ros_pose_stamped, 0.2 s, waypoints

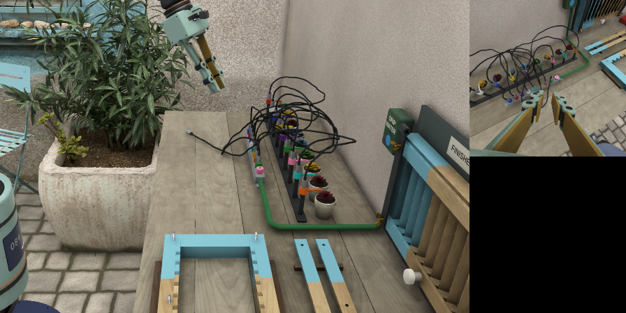R 724 269 282, 48 -20 -86, -55 -83 -11, 23. Base. Camera 659 -1164 756, 9 89 -45, 100 -7 5
pose: {position: {x: 0.7240, y: 0.2686, z: 0.2815}, orientation: {x: 0.917, y: -0.293, z: 0.268, w: 0.025}}
gripper: {position: 0.0232}
base: {forward: 0.0000, left: 0.0000, turn_left: 0.000}

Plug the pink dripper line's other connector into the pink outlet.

pose: {position: {x: 0.7020, y: 0.3220, z: 0.2755}, orientation: {x: 0.931, y: -0.323, z: 0.168, w: -0.005}}
base: {forward: 0.0001, left: 0.0000, turn_left: 0.000}
